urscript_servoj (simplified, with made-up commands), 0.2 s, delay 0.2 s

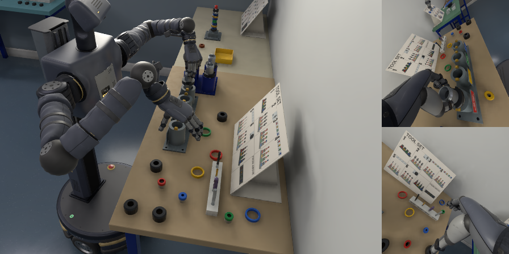R joints 97 51 -61 109 80 -94 41, 521 -199 303, 0 0 -100, 97 26 0, 96, tips 15 -12 123, 21 106 124, 4 106 125, -13 107 122, -28 104 102. L joints -48 76 70 129 109 -77 -21, 347 341 177, 0 0 -100, -64 77 0, 31, tips 15 -24 124, 24 -70 126, 5 -69 125, -10 -42 56, -22 -42 51. Torso joints 600. Base. Camera 783 -881 937, -24 72 -65, 93 36 6
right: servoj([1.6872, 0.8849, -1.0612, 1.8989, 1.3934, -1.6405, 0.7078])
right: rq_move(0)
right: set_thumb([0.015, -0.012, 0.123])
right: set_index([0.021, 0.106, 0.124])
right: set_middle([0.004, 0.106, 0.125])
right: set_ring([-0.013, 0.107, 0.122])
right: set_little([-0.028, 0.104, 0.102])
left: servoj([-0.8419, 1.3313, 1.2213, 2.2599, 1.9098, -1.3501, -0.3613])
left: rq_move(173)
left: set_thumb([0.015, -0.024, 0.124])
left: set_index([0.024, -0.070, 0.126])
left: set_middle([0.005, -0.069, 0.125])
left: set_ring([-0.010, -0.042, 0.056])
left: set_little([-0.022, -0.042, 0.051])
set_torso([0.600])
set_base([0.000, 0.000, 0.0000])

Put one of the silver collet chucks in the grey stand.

right: servoj([1.6859, 0.8891, -1.0600, 1.9029, 1.3943, -1.6393, 0.7081])
left: servoj([-0.8412, 1.3260, 1.2199, 2.2653, 1.9063, -1.3465, -0.3649])
left: rq_move(212)
left: set_thumb([0.019, -0.060, 0.109])
left: set_index([0.022, -0.049, 0.119])
left: set_middle([0.005, -0.051, 0.118])
left: set_ring([-0.010, -0.042, 0.057])
left: set_little([-0.021, -0.041, 0.052])
set_base([0.000, 0.000, -0.0001])
